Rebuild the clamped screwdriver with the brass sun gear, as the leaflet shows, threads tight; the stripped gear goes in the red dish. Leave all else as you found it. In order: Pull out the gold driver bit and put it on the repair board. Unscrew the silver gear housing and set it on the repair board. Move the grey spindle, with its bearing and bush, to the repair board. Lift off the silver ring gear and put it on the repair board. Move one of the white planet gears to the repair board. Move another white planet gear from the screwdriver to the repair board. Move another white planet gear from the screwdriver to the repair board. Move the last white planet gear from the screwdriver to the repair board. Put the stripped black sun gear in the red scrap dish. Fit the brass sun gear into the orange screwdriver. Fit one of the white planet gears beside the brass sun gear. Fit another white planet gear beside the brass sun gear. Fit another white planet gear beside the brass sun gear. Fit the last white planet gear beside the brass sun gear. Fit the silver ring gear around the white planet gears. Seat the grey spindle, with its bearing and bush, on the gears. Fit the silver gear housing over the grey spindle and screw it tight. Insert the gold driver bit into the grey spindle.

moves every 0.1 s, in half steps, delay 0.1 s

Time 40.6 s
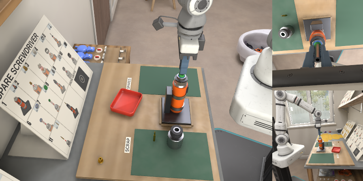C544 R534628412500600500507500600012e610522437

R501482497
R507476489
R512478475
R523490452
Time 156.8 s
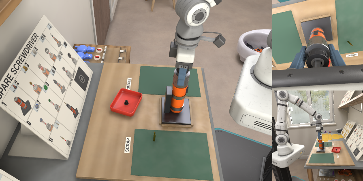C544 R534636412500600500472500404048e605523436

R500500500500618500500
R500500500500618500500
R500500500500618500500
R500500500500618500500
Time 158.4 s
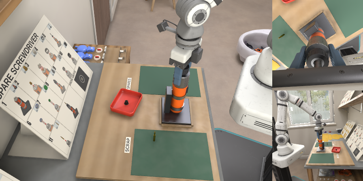C544 R534636412500600500565500576048e605523436

R498500501500618500500
R500500500500618500500
R500500500500618500500
R500500500500618500500
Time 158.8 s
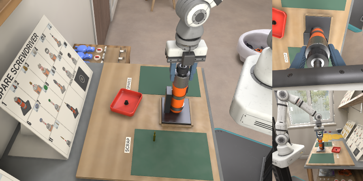C544 R534636412500600500600500496048e605523436

R500500500500618500500
R500500500500610500511
R500500500500568500500
R500500500500524500500
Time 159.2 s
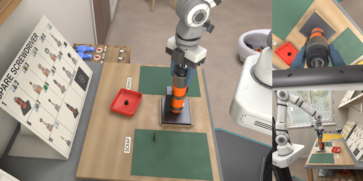C544 R534637412500600500561500421048e605523436

hold
hold
hold
R500498500500458500500
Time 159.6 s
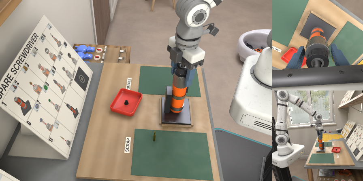C544 R534637412500600500552500415059e605523436

R500498500499416498500
R503500501499400498500
R503500501500400500500
R500500500498400501500
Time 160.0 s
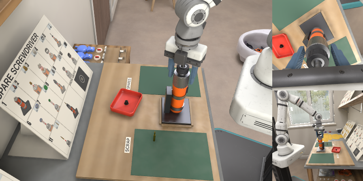C544 R534637412501600500591499459059e605523436

R500500500498400501500
R500500500500400500500
R500498500500400500500
R500500500500400500500
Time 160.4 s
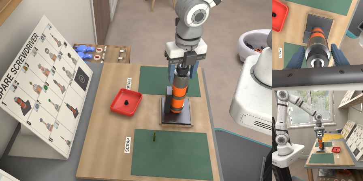C544 R534636412500600500594500533059e605523436

R501500502500400500500
R501500502500400500500
R500500500500408500460
R500500500500444500460
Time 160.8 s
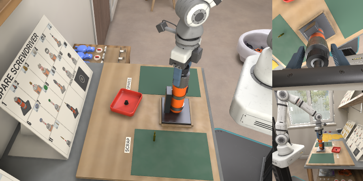C544 R534636412500600500546500589059e605523436

R500500500500480500460
R500498500500496500460
R500498500500500500490
R500498500500502500490
R500498500500502500490
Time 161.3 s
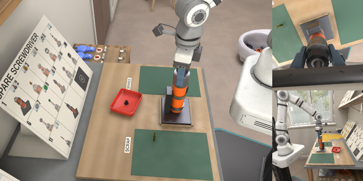C544 R534637412500600500530499595048e605523436

hold
hold
hold
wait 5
R500496500500546500500
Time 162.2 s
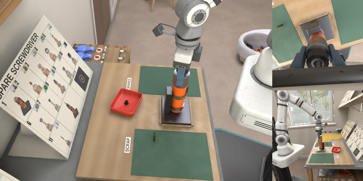C544 R534637412500600500531499595048e605523436

R500496500500592500500
R500498500500608500500
R500498500500610500500
R500498500500610500500
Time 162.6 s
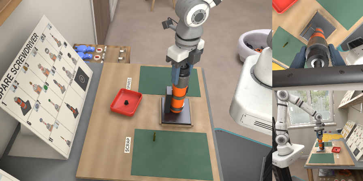C544 R534637412500600500582500557048e605523436

R500498500500610500500
R499498498500610500500
R499496498500604500500
R499496498500566500500
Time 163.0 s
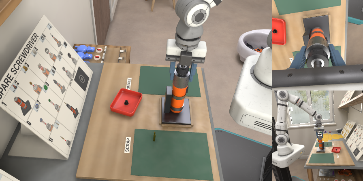C544 R534637412500600500598500478048e605523436

R500498500
hold
hold
R501498502500504500511
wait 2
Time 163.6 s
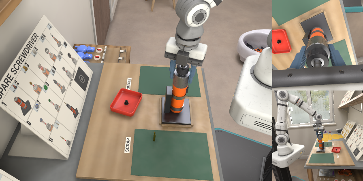C544 R534637412500600500592500461048e605523436

hold
hold
hold
R500500500
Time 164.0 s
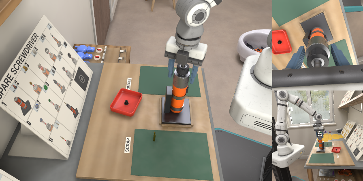C544 R534636412500600500592500460059e605523436

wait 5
R500500500
hold
hold
R500480500
R500456500
R500438500500502500500
R499430498499498498493
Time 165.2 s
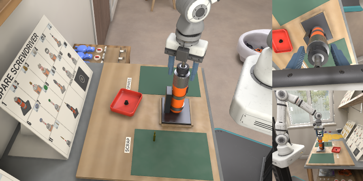C544 R534632412500600500592500460059e608522437

R490440484499486498500
R481458469502470499485
R463482443502448499500
R450502424500428500490
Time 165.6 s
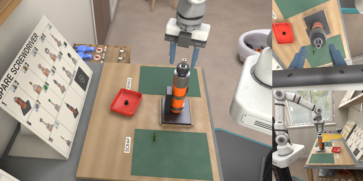C544 R532619408500600500595500470047e611522437

R446526419498414501500
R451546426498408501493
R459564438500406500500
R467578448498404501492
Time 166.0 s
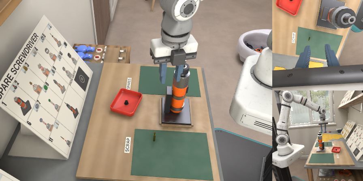C544 R520624392501600500595499531029e596526428

R475590458498404501500
R479596469498406501500
R486598479498412501500
R492596488499424503500
